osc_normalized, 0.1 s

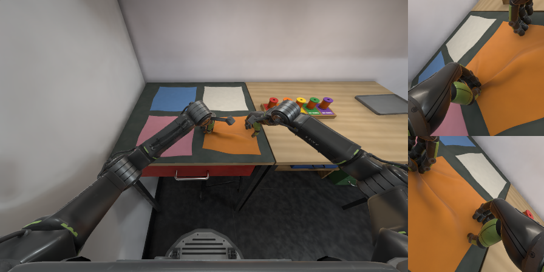R 559 -221 835, 3 1 -100, 97 24 3, 36, tips 15 21 124, 21 72 125, 4 73 125, -13 72 122, -28 75 109. L 555 -27 836, 2 -1 -100, -97 24 -2, 0, tips 17 -46 121, 21 -60 126, 4 -57 124, -12 -52 122, -28 -55 110. Base. Head 0 49. Camera 99 -1 1323, 66 0 -75, 0 -100 0

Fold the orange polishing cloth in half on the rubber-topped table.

[0.003, -0.004, 0.001, 0.000, 0.000, 0.000, 0.24, 0.000, 0.000, 0.000, 0.000, 0.000, 0.000, 0.000, 0.000, 0.000, 0.000, 0.000, 0.000, 0.000, 0.000, 0.000, 0.000, 0.000, 0.000, 0.000, 0.000, 0.000, 1.00, 0.000, 0.000, 0.000, 0.000, 0.000, 0.000, 0.000, 0.000, 0.000, 0.000, 0.000, 0.000, 0.000, 0.000, 0.000, 0.000, 0.000, 0.000, 0.000, 0.000]
